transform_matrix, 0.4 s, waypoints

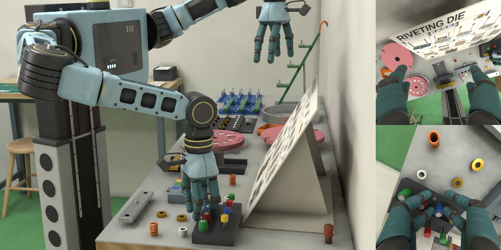R 494 -206 859, 0 0 -100, -77 64 0, 24, tips 19 -20 131, 19 20 131, -19 15 130, -19 -15 130. L 508 150 1150, 0 0 -100, 0 -100 0, 112, tips 19 66 131, 19 -66 131, -19 -66 131, -19 66 131. Base. Camera 1009 -1029 1302, -53 81 -25, 84 54 -4
right matrix: -0.636 -0.772 0.003 0.494 -0.772 0.636 0.001 -0.206 -0.003 -0.002 -1.000 0.859; gripper: 0.024; thumb: 0.019 -0.020 0.131; index: 0.019 0.020 0.131; middle: -0.019 0.015 0.130; ring: -0.019 -0.015 0.130
left matrix: 1.000 0.000 -0.002 0.508 0.000 -1.000 0.001 0.150 -0.002 -0.001 -1.000 1.150; gripper: 0.112; thumb: 0.019 0.066 0.131; index: 0.019 -0.066 0.131; middle: -0.019 -0.066 0.131; ring: -0.019 0.066 0.131
base: 0.000 0.000 0.000

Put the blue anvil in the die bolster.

right matrix: -0.629 -0.777 0.003 0.494 -0.777 0.629 0.001 -0.206 -0.002 -0.001 -1.000 0.876; thumb: 0.019 -0.020 0.132; index: 0.019 0.021 0.131; middle: -0.019 0.007 0.128; ring: -0.019 -0.007 0.128
